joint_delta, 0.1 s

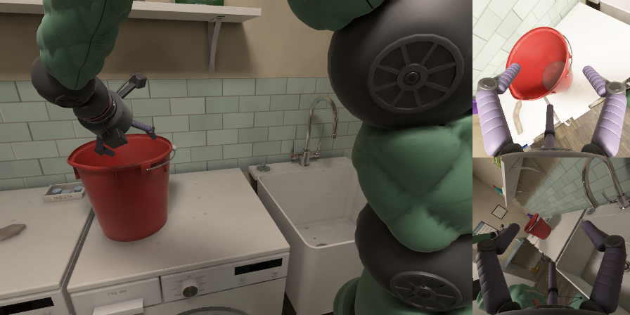R joints 45 10 17 103 72 81 52, 494 -337 1228, 62 78 -7, 75 -62 -23, 102. L joints 47 2 10 103 59 40 65, 501 503 1203, 78 -19 -60, -30 -95 -8, 102. Torso joints 308. Camera -118 415 1393, 89 -24 -39, -26 -97 2

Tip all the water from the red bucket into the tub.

R545538483445489528521500 L457557454443284432717500
